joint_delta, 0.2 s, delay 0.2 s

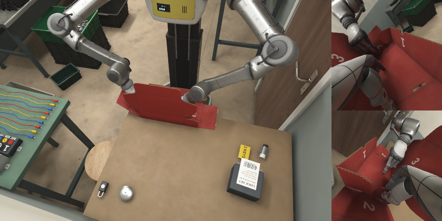R joints 58 53 -93 119 42 -30 12, 502 -69 901, 12 1 -99, 14 99 3, 0, tips 17 43 133, 18 56 135, 7 49 68, -11 47 60. L joints 65 54 -111 114 24 -15 26, 491 102 864, 15 -1 -99, -6 100 -2, 73, tips 9 11 132, 15 -109 135, 7 -47 80, -11 -43 72. Torso joints 842. Base. Camera 1036 279 1808, -49 -21 -84, -28 96 -7

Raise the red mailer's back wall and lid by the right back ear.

R490491498488494501499500t503527488i505473486m500499501r500500500 L477493510482496496505485t501496501i500511502m500500500r500500500 T498 B500500500
